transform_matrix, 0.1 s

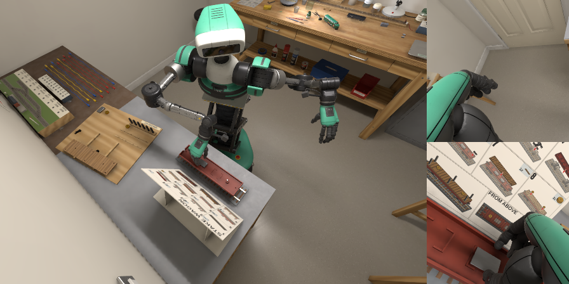R 518 42 936, 2 2 -100, 94 -33 1, 21, tips 15 22 124, 15 71 126, 7 44 73, -10 41 65, -21 39 59. L 240 539 1029, 0 0 -100, -90 -43 1, 96, tips 15 12 123, 21 -106 124, 4 -106 125, -13 -107 122, -28 -104 102. Base. Camera 927 305 1826, -50 -23 -84, -34 94 -5
right matrix: 0.332 0.943 0.022 0.518 0.943 -0.333 0.017 0.042 0.023 0.015 -1.000 0.936; gripper: 0.021; thumb: 0.015 0.022 0.124; index: 0.015 0.071 0.126; middle: 0.007 0.044 0.073; ring: -0.010 0.041 0.065; little: -0.021 0.039 0.059
left matrix: 0.431 -0.902 -0.004 0.240 -0.902 -0.431 -0.003 0.539 0.001 0.005 -1.000 1.029; gripper: 0.096; thumb: 0.015 0.012 0.123; index: 0.021 -0.106 0.124; middle: 0.004 -0.106 0.125; ring: -0.013 -0.107 0.122; little: -0.028 -0.104 0.102
base: 0.000 0.000 0.000

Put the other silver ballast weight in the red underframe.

right matrix: 0.357 0.934 0.022 0.515 0.934 -0.357 0.016 0.033 0.023 0.015 -1.000 0.943; gripper: 0.025; thumb: 0.015 0.019 0.124; index: 0.015 0.074 0.125; middle: 0.006 0.044 0.073; ring: -0.010 0.040 0.066
